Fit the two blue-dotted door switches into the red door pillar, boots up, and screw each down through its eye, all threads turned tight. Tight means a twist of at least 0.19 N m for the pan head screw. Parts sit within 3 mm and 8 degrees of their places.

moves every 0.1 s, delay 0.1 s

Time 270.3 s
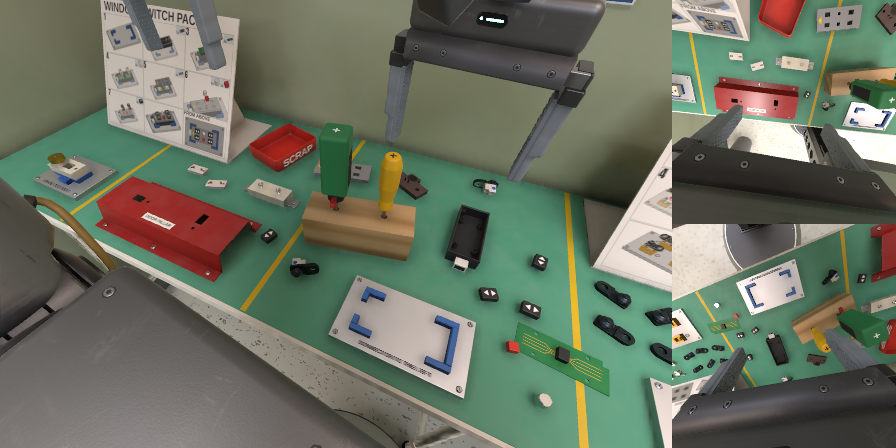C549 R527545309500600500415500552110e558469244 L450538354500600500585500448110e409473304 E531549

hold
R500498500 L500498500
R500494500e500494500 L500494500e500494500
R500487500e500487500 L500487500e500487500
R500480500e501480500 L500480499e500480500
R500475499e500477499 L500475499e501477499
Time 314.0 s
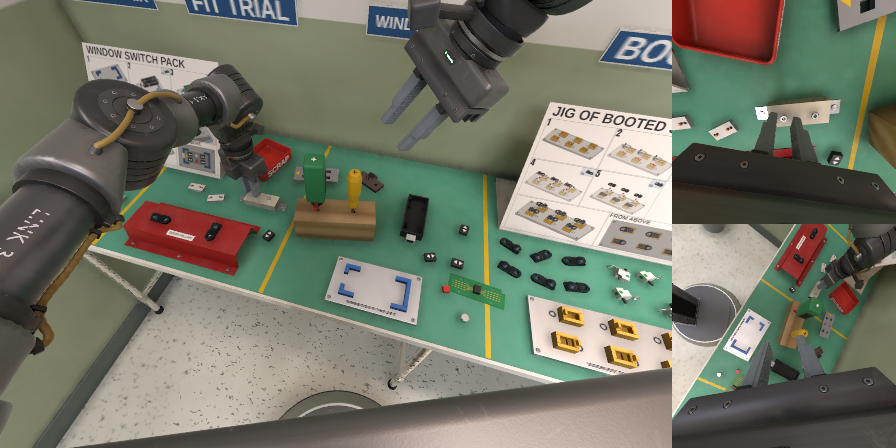C553 R519564335455588512458467584035e611502307 L445645384500600500581500442020e435557324 E494553

L500504500
hold
hold
L499500500500501500497
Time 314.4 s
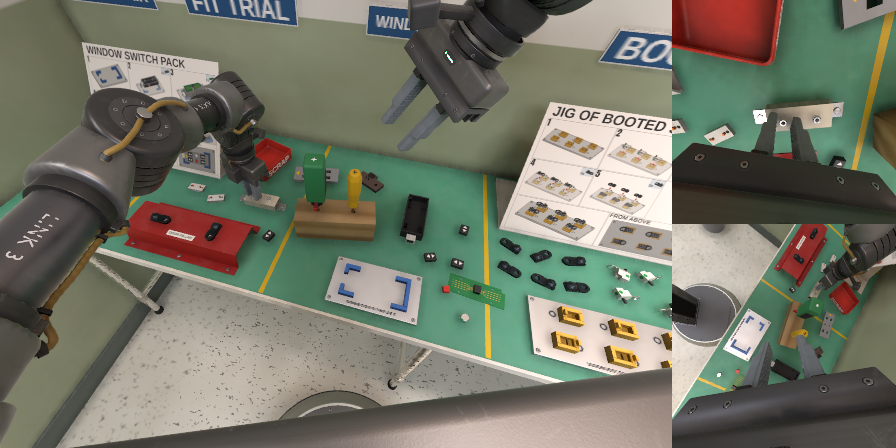C553 R519564335455588512458467584035e611502307 L445648384500600500581500442020e436559324 E494553

L499500500500501500496
hold
L500500500500500500497
hold
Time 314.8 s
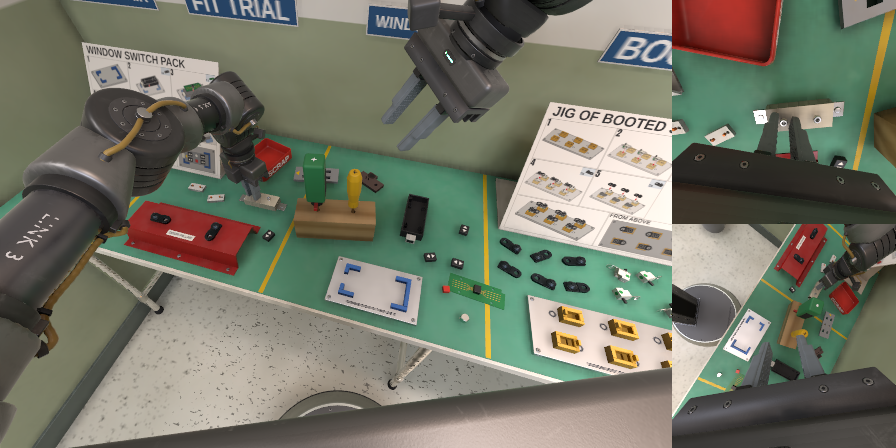C553 R519564335455588512458467584035e611502307 L445648384500600500581500441013e436559324 E494553

L500500500500500500497
hold
L500500500500499500497
hold
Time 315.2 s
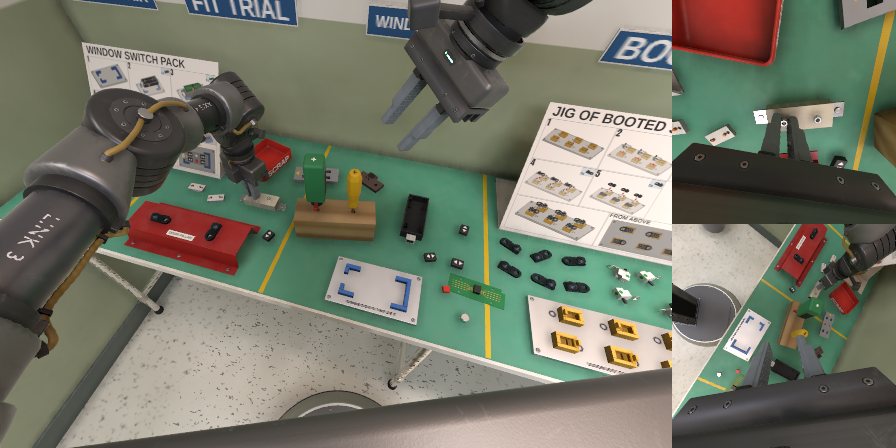C553 R519564335455588512458467584035e611502307 L444648384500600500581500441010e436559324 E494553

hold
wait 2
L500489499500502500500
L498478498500504500500
L490467495500510499500e471463500
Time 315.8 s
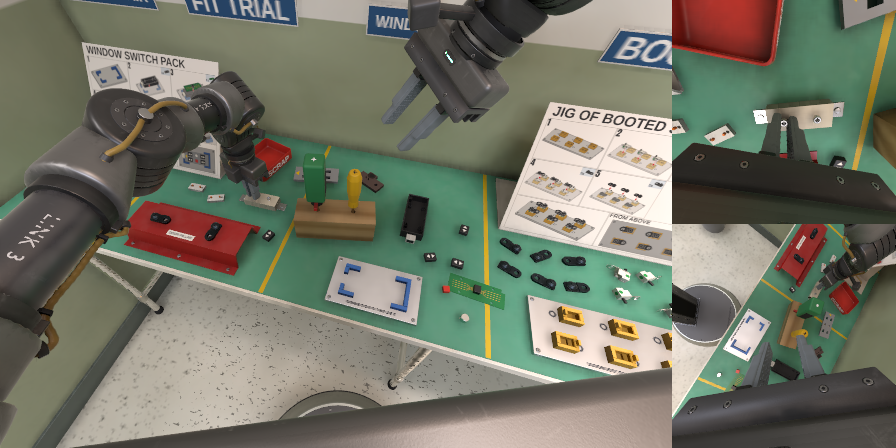C553 R519564335455588512458467584035e611502307 L445647383500600500581500441010e436558324 E494553

L480464489500517499500
L465464482500524500500
L454469475500527500500e437464486
L446476471500527500500e434472481
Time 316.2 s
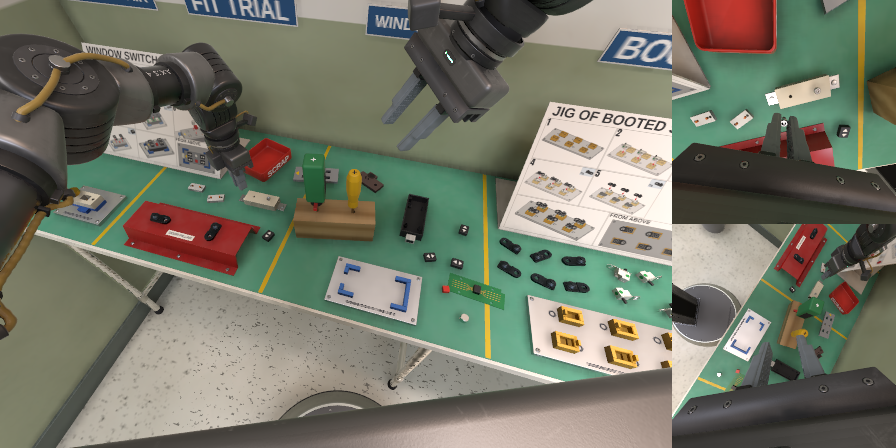C553 R519564335455588512458467584035e611502307 L437634380500600500567500426010e421543323 E494553

L442482469499526499500
L441490468499526500500e440487474
L441496469499527500500
L447507472500528500500e452503475
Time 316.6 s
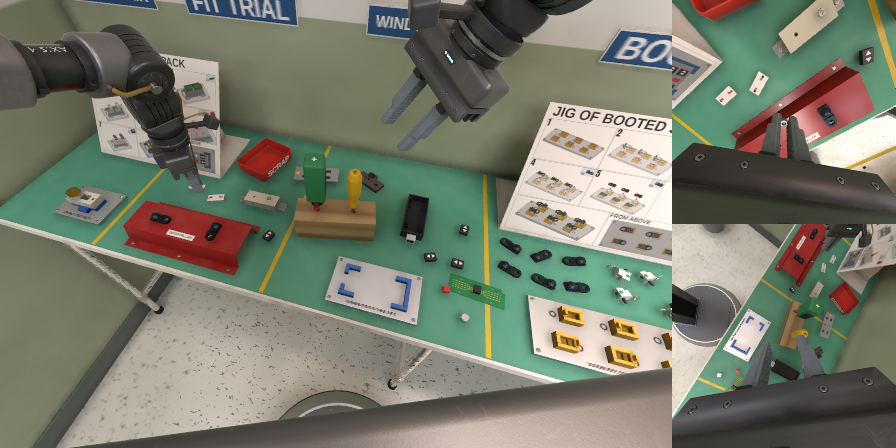C553 R519564335455588512458467584035e611502307 L416626369500600500537500407010e396534314 E494553

L456515477499527500500e464508480
L471522484499522500500e477514488
L484522492500515500500e488515495
L494515497500508500500e494512498
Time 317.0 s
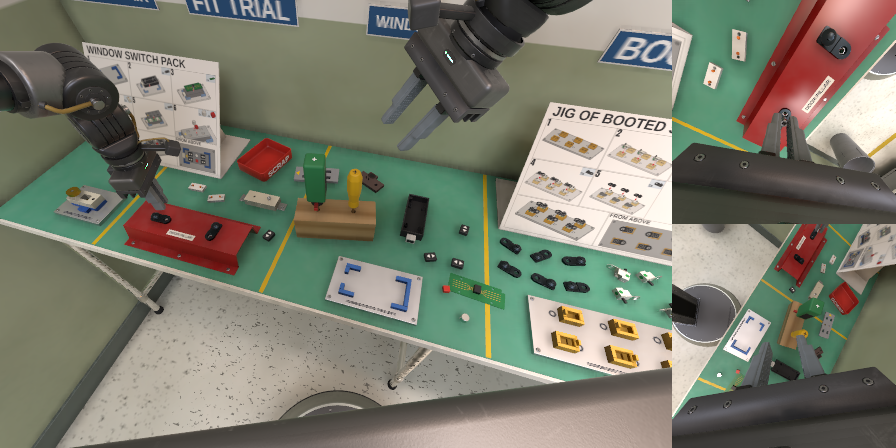C553 R520564335455588512458467584035e612502307 L399631360500600500503500400010e381536306 E494553

hold
hold
hold
hold
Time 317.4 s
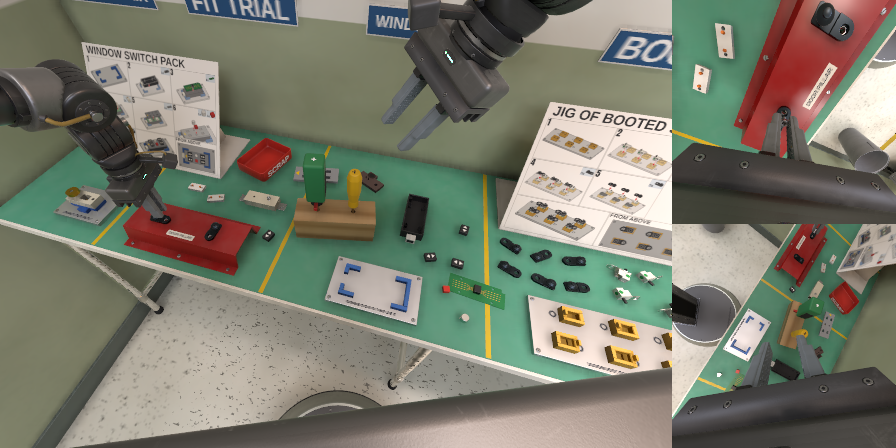C553 R519564335455588512458467584035e611502307 L397635359500600500495500400010e379539306 E494553

L501500500
hold
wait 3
L500504500
L499508500
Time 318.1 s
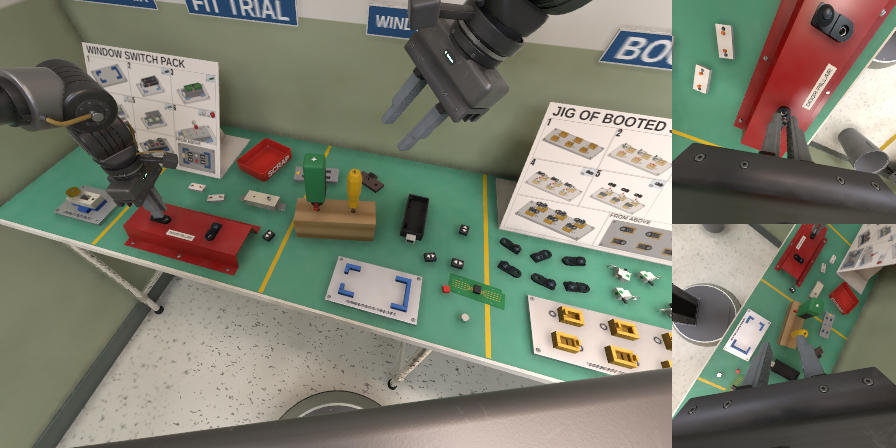C553 R519564335455588512458467584035e611502307 L397635359500600500496500400010e379539306 E494553

L499510500500500501500
L499509500
L500508499
L500507499
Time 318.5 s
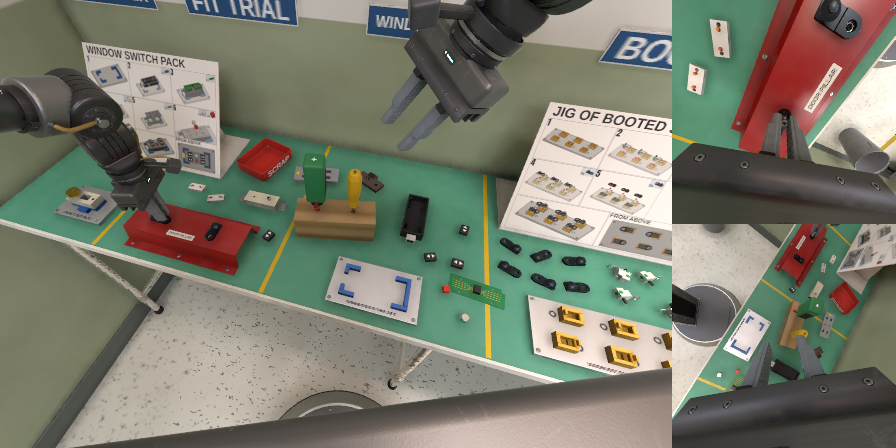C553 R519564335455588512458467584035e611502307 L397638359500600500496500400010e380541306 E494553

L500505500
L500503500
L500502500
hold
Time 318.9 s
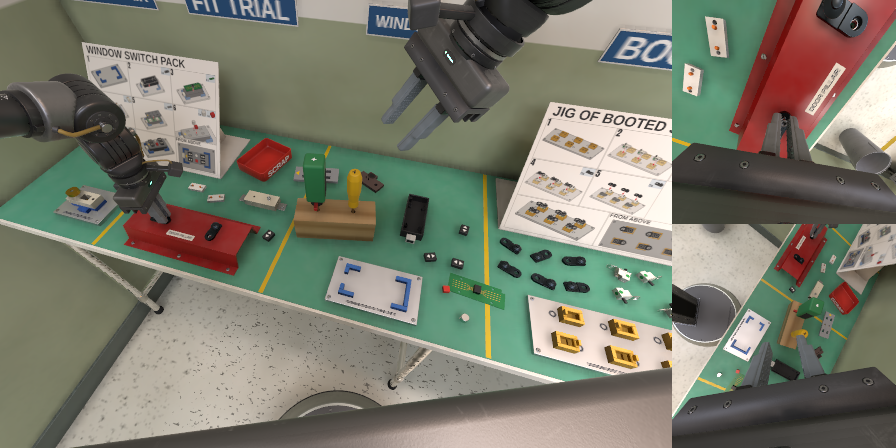C553 R519564335455588512458467584035e611502307 L397640359500600500496500400010e380543307 E494553

hold
hold
L500500500500500500510
hold
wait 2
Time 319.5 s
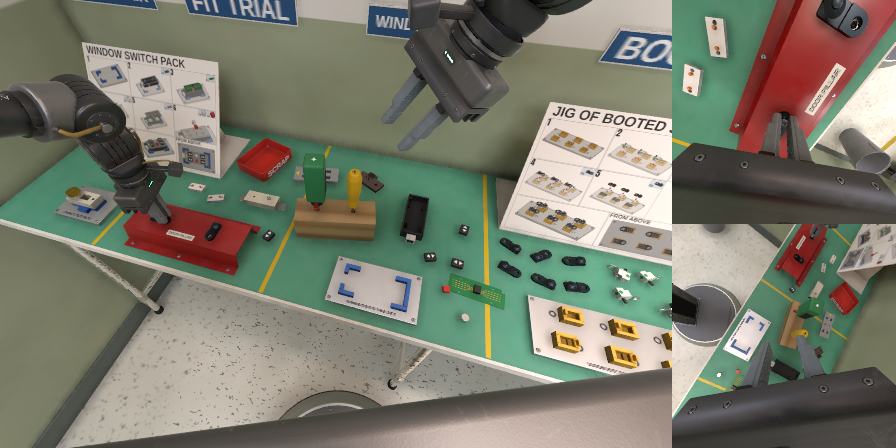C553 R519564335455588512458467584035e611502307 L397640359499600500496500400017e380543307 E494553

L501495500500501500500
L501487500500503500500
L506479502500508500500
L514475505500516500500
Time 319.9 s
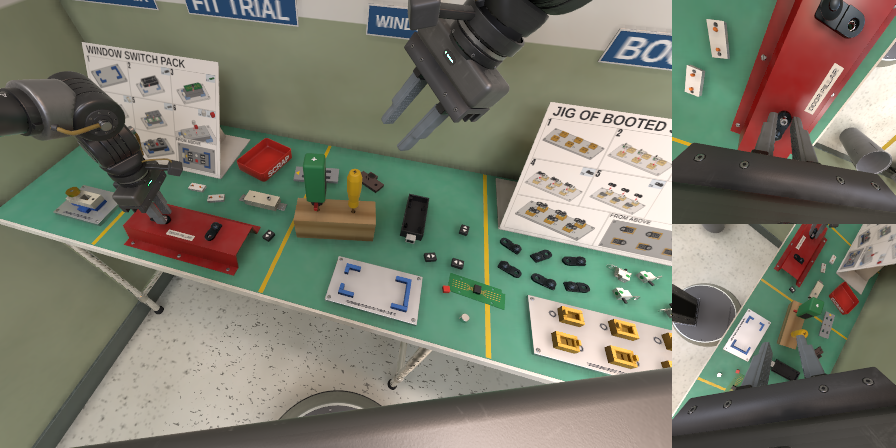C553 R519564335455589512458467584035e611502307 L397639359500600500494500400020e380541307 E494553

L528476510500524500500
L541482516500529500500
L553489520500531500500
L559494523500531499500
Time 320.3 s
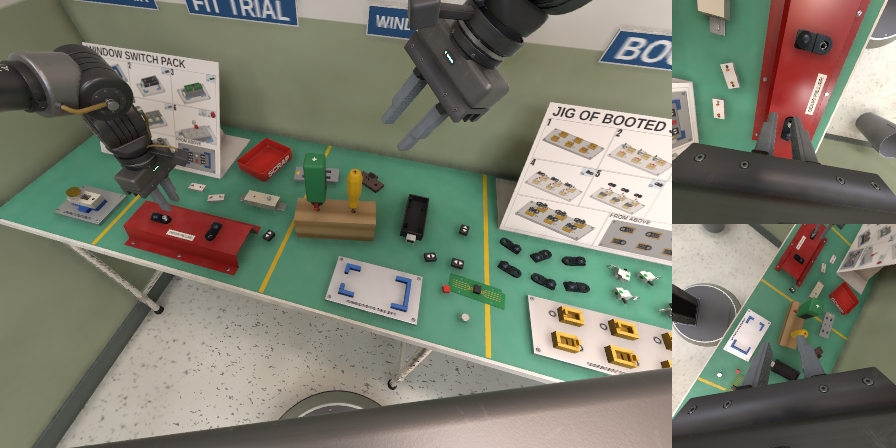C553 R519564335455589512458467584035e611502307 L406630363500600500466500406020e386535310 E494553

L563499523500530499500
L563503523500528500500
L561507523500528500500
L559510523500530500500e561517516
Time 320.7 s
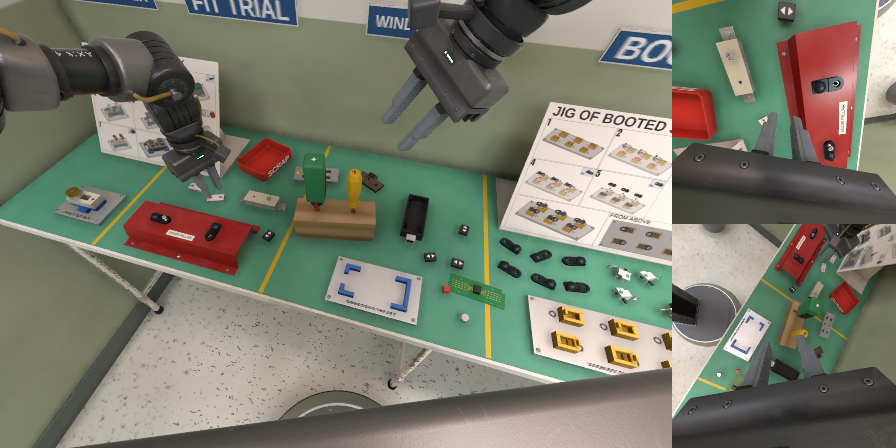C553 R519564335455589512458467584035e611502307 L430629371500600500432500427020e407535318 E494553

L553515520500531500500e559522512
L544520516500531500500e552527509
L530523511501526500500e537527505
L517523506501518499500e522526502
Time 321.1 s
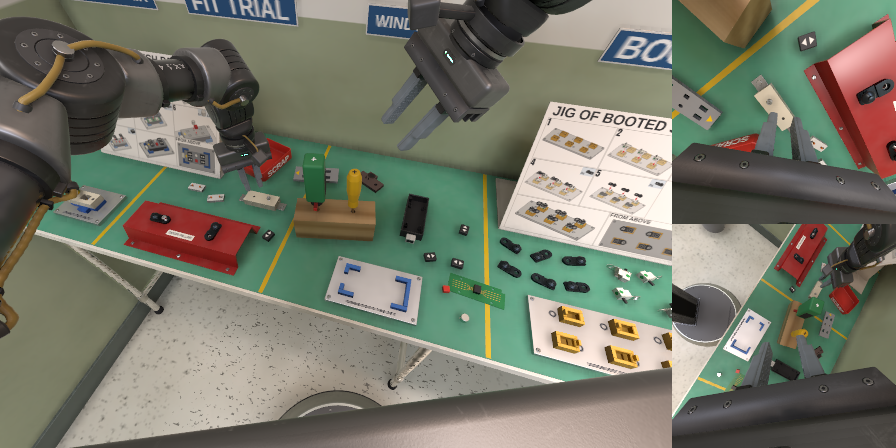C553 R519564335455588512458467584035e611502307 L450634379500600499408500460020e430543323 E494553

L506518503501510500500e510518502
L501510501500504500500e506510500
Le502503500
hold
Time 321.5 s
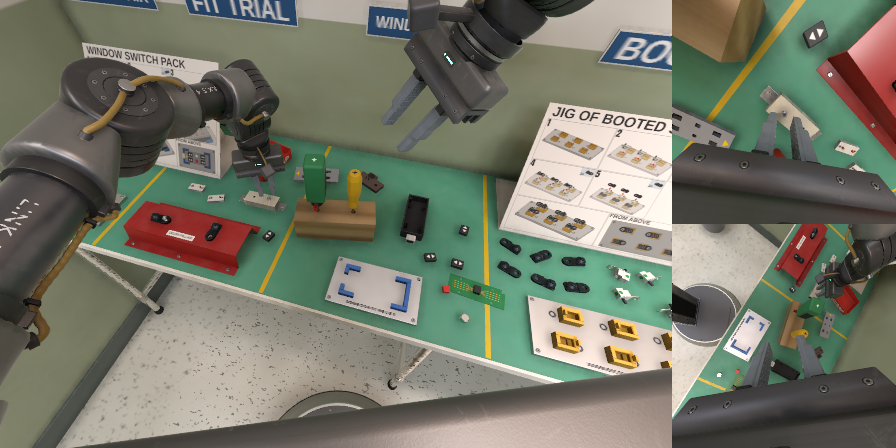C553 R520564335455589512458467584035e611502307 L455642380500600500403500477020e437551324 E494553

hold
hold
hold
L500504500
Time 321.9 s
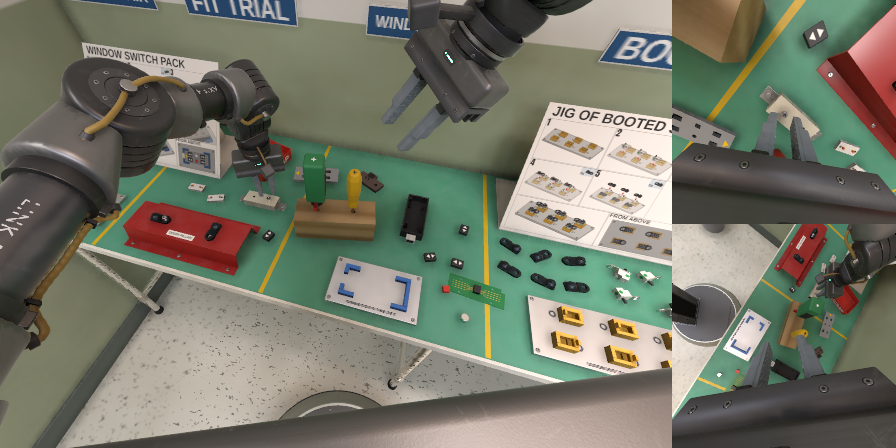C553 R519564335455588512458467584035e611502307 L455641381500600500403500477020e437551324 E494553

L500508500
L500512499
L499512500
L500510500
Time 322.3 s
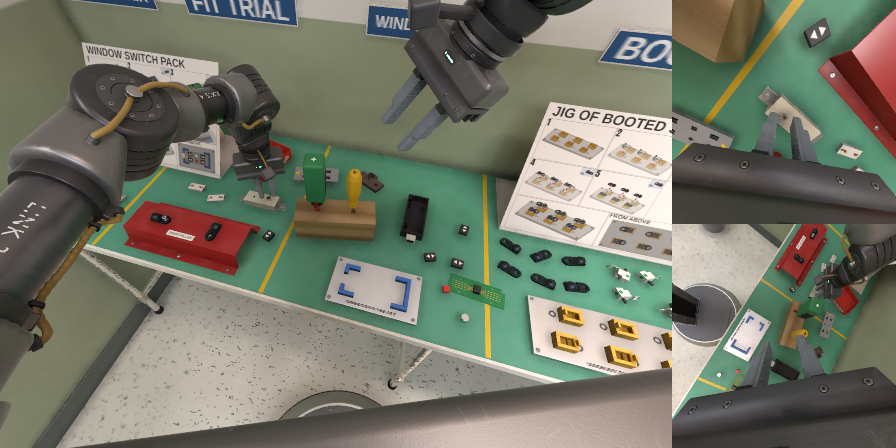C553 R519564335455588512458467584035e611502307 L455644381500600500403500477020e437553324 E494553

L500508500
L500504500501500500500
hold
L500500500
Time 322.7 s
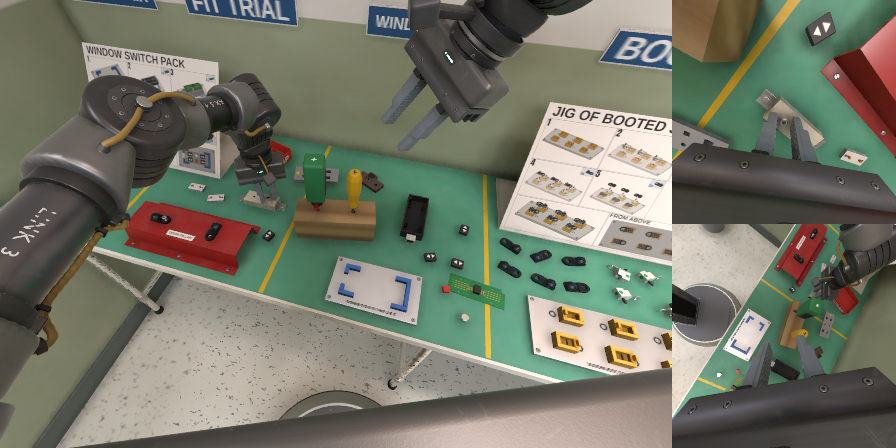C553 R519564335455588512458467584035e611502307 L455647380500600500403500477020e438555324 E494553

L500500500500500500497
L500500500500500500496
hold
L500500500500500500497
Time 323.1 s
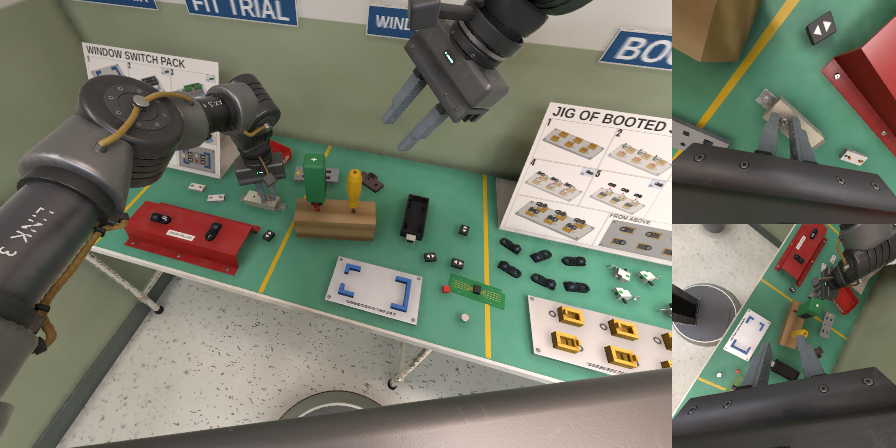C553 R519564335455588512458467584035e611502307 L455647381500600500403500476016e437555324 E494553

hold
L500500500500500500497
hold
L500499499500500500497
